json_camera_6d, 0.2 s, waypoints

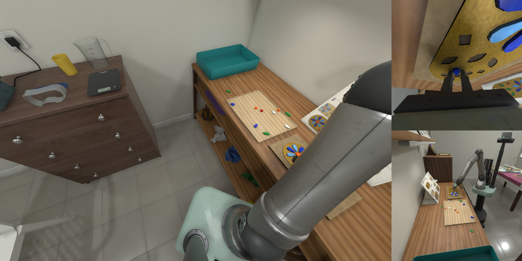R 570 234 577, 51 71 49, 51 -71 49, 18. Base. Camera 641, 0 -57 -82
{"arm": {"position": [0.570, 0.234, 0.577], "rotation": [-0.693, -0.005, 0.721, 0.513, -0.707, 0.488], "gripper": 0.018}, "base": [0.000, 0.000, 0.000]}

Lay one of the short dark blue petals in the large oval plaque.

{"arm": {"position": [0.570, 0.234, 0.577], "rotation": [-0.693, -0.011, 0.721, 0.513, -0.711, 0.482], "gripper": 0.033}, "base": [0.000, 0.000, 0.000]}
